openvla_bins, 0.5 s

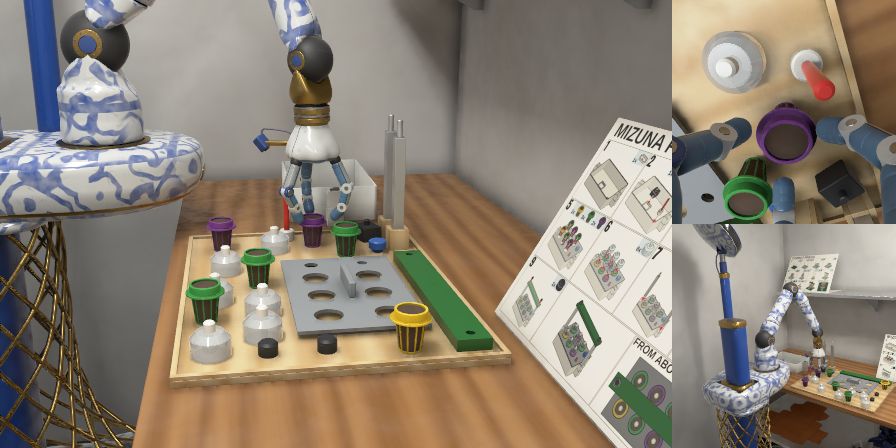R -37 -22 1235, 2 96 27, 70 -21 68, 55, tips 0 -35 146, 31 18 146, -30 17 147. Base. Camera 394, 0 -96 -28

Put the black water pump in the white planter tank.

137 87 121 126 134 126 111 128 125 128 130 130 128 126 130 128 128 128 128
